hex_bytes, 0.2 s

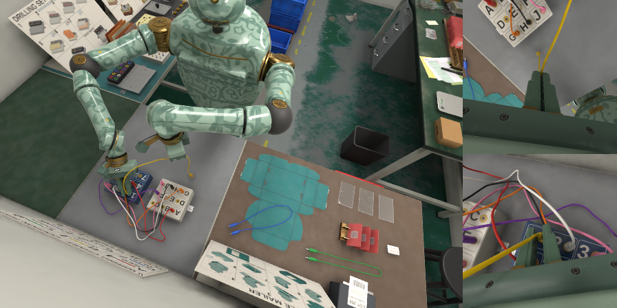R -347 804 234, 9 76 -64, -99 -1 -16, 10. L -137 643 317, 0 100 0, -33 0 94, 2. Base. Camera 875, 5 89 45, 100 -6 0

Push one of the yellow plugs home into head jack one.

8288047D6800800800FFF800800800800800800FFF800800800
